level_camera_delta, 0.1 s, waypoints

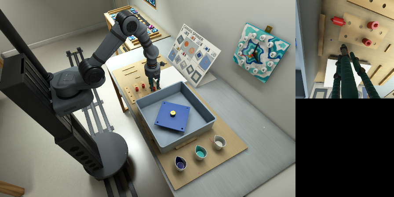R -33 866 808, 0 100 0, -99 0 11, 37. Base. Camera 1737, -7 77 63, 100 9 0

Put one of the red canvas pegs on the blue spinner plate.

R500508500500501500500 B500499500
